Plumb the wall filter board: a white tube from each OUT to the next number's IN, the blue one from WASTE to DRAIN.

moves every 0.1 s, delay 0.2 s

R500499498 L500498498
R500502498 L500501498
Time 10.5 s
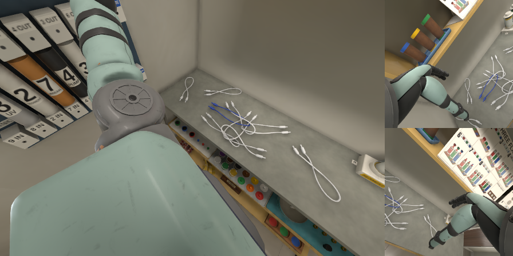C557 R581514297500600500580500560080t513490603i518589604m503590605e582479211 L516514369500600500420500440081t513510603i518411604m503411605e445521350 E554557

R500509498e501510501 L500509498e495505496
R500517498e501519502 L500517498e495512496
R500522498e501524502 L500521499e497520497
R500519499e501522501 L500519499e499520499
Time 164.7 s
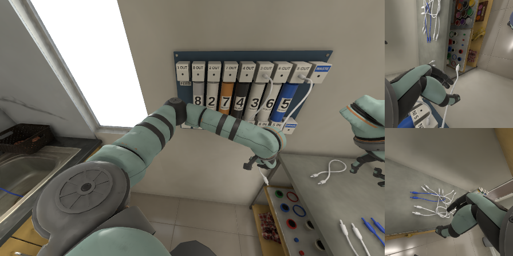C537 R626585302503600503568500426027t513512604i513566606m506537562e599520247 L564607332483578560412461526025t513480605i518442605m503441606e486553342 E540536

hold
hold
hold
hold
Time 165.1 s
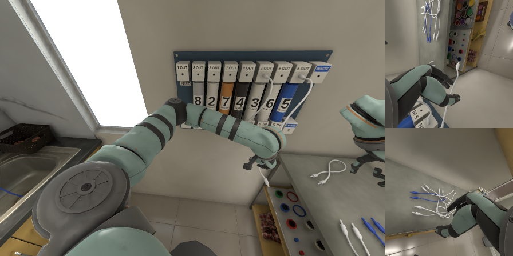C537 R626585302503600503568500426027t513512604i513566606m506537562e599520247 L564607332483578560412461526025t513480605i518442605m503441606e486553342 E540536

hold
hold
hold
hold
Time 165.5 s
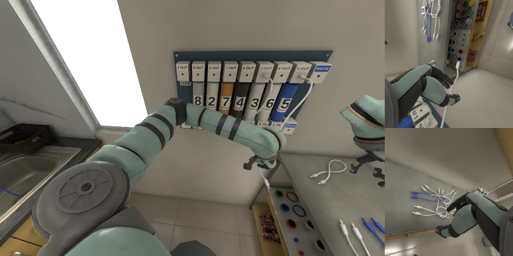C537 R626585302503600503568500426027t513512604i513566606m506537562e599520247 L564607332483578560412461526025t513480605i518442605m503441606e486553342 E540536

hold
hold
hold
hold
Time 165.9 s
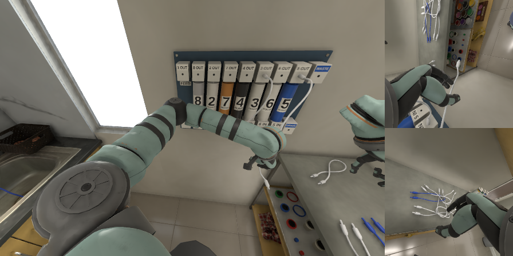C537 R626585302503600503568500426027t513512604i513566606m506537562e599520247 L564607332483578560412461526025t513480605i518442605m503441606e486553342 E540536

hold
hold
hold
hold
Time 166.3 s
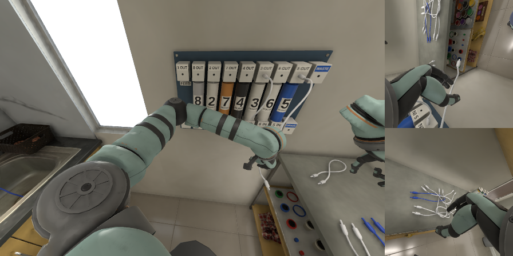C537 R626585302503600503568500426027t513512604i513566606m506537562e599520247 L564607332483578560412461526025t513480605i518442605m503441606e486553342 E540536

hold
hold
hold
hold
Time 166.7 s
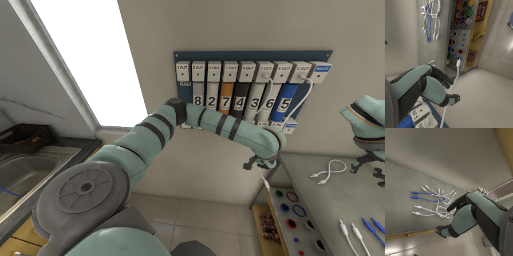C537 R626585302503600503568500426027t513512604i513566606m506537562e599520247 L564607332483578560412461526025t513480605i518442605m503441606e486553342 E540536

hold
hold
hold
hold
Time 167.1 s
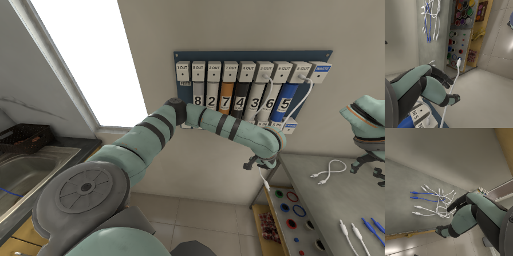C537 R626585302503600503568500426027t513512604i513566606m506537562e599520247 L564607332483578560412461526025t513480605i518442605m503441606e486553342 E540536

hold
hold
hold
hold
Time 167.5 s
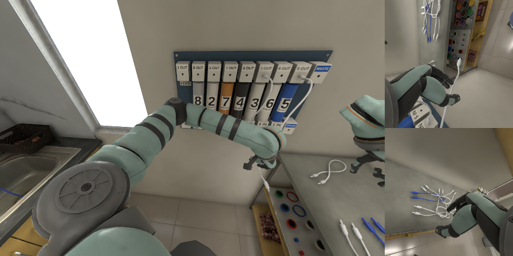C537 R626585302503600503568500426027t513512604i513566606m506537562e599520247 L564607332483578560412461526025t513480605i518442605m503441606e486553342 E540536

L500500486497496491500
L502502474494492482500
L502503470494491479500
L501503469494491479500
L502503469494491479500
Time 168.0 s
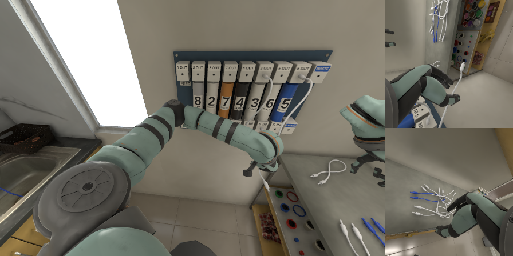C537 R626585302502600503568500426027t513512604i513566606m506537562e599520247 L565608327490583555406474522025t513480605i518442605m503441606e484556343 E540536

L503504470494491479500
L503505471494491478500
L503505473494491478500
L503506482495492481500
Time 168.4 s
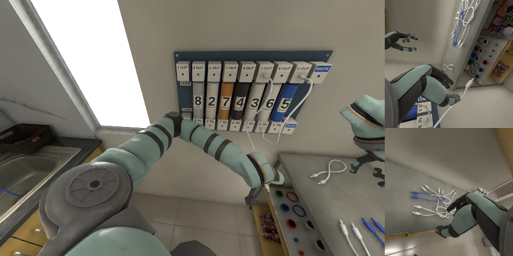C537 R626585302503600503568500426027t513512604i513566606m506537562e599520247 L567610313510587548401507509025t513480605i518442605m503441606e483568342 E540536

L504508492496494485500
L506509503497496490500
R499499499 L507510514498497494500
R499499499 L508513526
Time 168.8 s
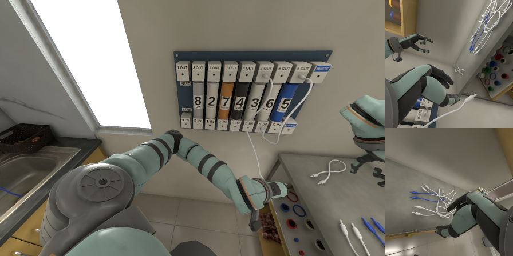C537 R626585302502600503568500426027t513512604i513566606m506537562e599520248 L570613306530585543407536495025t513480605i518442605m503441606e481584337 E540536

L509515533500500499500e490489507
L509516531e494491505
L508518524e498498501
L507518516e501503499
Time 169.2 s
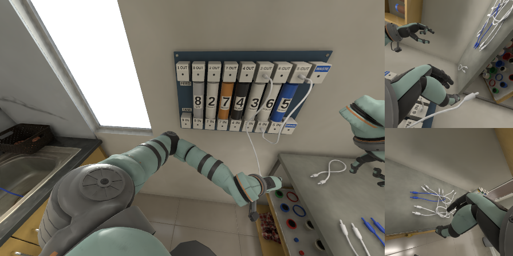C537 R626585302503600503568500426027t513512604i513566606m506537562e599520247 L574620316534584542409541492025t513480605i518442605m503441606e477584338 E540536

L507516510e503504498
L505510505
L502504502
L500502500
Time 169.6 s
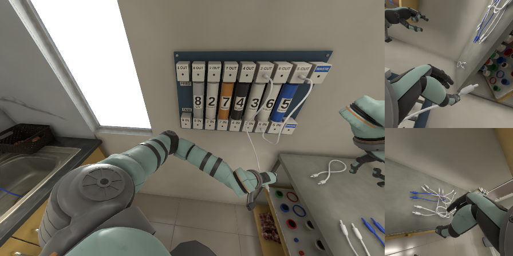C537 R626585302503600503568500426027t513512604i513566606m506537562e599520247 L578628325534584542409541492025t513480605i518442605m503441606e477585338 E540536

L500500499
hold
hold
L501502501
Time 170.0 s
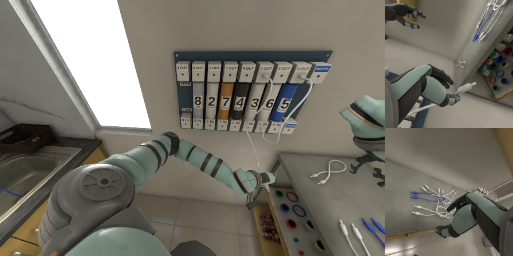C537 R626585302503600503568500426027t513512604i513566606m506537562e599520247 L578630325534584542409541492025t513480605i518442605m503441606e477585337 E540536

L502506502
L502507503
L502506502
L501503501
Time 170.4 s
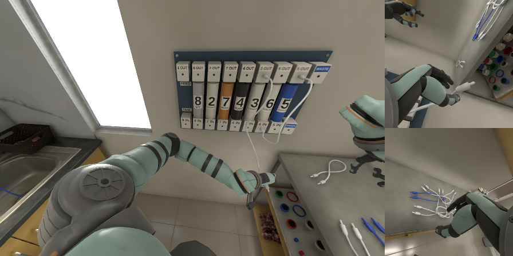C537 R626585302503600503568500426027t513512604i513566606m506537562e599520247 L579632326534584542409541492025t513480605i518442605m503441606e477586337 E540536

hold
L499499499
Lt500497500i500502500m500503500
Lt500495500i500504500m500506500
Li500504500
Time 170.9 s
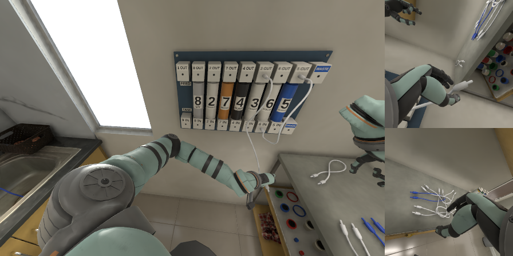C537 R626585302503600503568500426027t513512604i513566606m506537562e599520247 L579634327534584542409541492025t513479605i518442605m503441606e478587336 E540536

Lt500496500i500504500m500506500
Lt500496500i500505500m500506500
Lt500496500m500506500
Lt500496500i500505500m500506499
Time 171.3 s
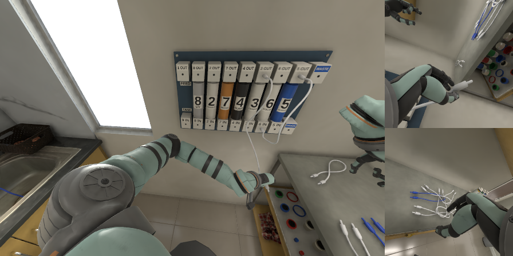C537 R626585302503600503568500426027t513512604i513566606m506537562e599520247 L579634327534584542409541492014t513474605i518447605m503448606e477587336 E540536

Lt499495500i500505500m500506499
Lt499495500i500505500m500505500
Lt500495499i499503499m500502500
Lt501488496i499508497m500505498
